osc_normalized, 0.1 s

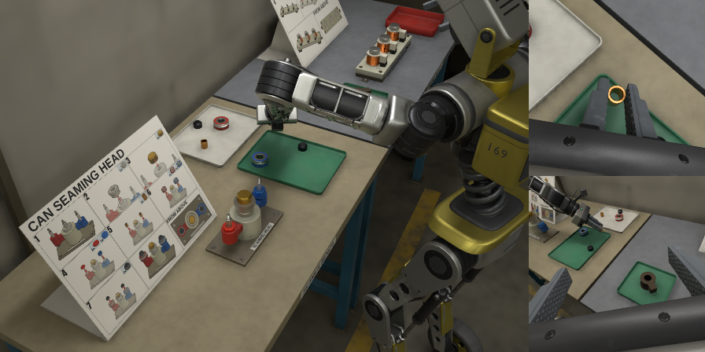R 374 -266 323, 50 80 -34, 86 -50 9, 110. L 546 181 73, 56 -42 -72, -60 -80 1, 19. Base. Camera -478 1060 1004, 59 -48 -65, -64 -77 -1

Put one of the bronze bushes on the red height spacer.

[0.000, 0.000, 0.000, 0.000, 0.000, 0.000, -1.00, -0.034, 0.052, 0.103, -0.001, -0.001, 0.049, 1.00, 0.000, 0.000, 0.000]
